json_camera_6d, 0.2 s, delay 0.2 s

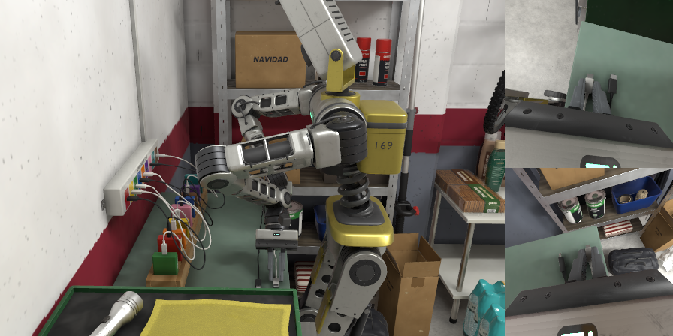R 83 107 1656, 3 33 94, 100 1 -3, 11. L 62 284 1188, -4 94 -33, -100 -2 5, 15. Base. Camera 703, 0 -93 -35
{"right": {"position": [0.083, 0.107, 1.656], "rotation": [0.022, -0.944, 0.329, 0.999, 0.012, -0.032], "gripper": 0.011}, "left": {"position": [0.062, 0.284, 1.188], "rotation": [-0.041, -0.330, -0.943, -0.998, -0.021, 0.051], "gripper": 0.015}, "base": [0.000, 0.000, 0.000]}

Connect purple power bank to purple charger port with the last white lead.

{"right": {"position": [0.079, 0.082, 1.643], "rotation": [0.022, -0.938, 0.346, 0.999, 0.012, -0.032], "gripper": 0.000}, "left": {"position": [0.058, 0.256, 1.182], "rotation": [-0.041, -0.328, -0.944, -0.998, -0.021, 0.051], "gripper": 0.000}, "base": [0.000, 0.000, 0.000]}
